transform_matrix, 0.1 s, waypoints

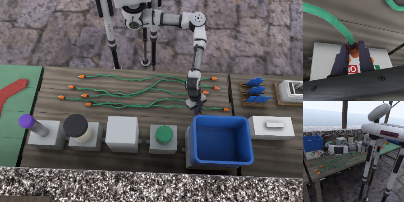R 816 243 879, 48 14 -86, -27 96 1, 18. Base. Camera 1189 -168 2139, -38 12 -92, 26 97 2
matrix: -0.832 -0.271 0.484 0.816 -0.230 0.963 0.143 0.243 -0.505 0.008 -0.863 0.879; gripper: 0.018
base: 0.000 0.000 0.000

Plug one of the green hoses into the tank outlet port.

matrix: -0.863 -0.047 0.504 0.819 -0.037 0.999 0.030 0.254 -0.505 0.007 -0.863 0.874; gripper: 0.000
base: 0.000 0.000 -0.001
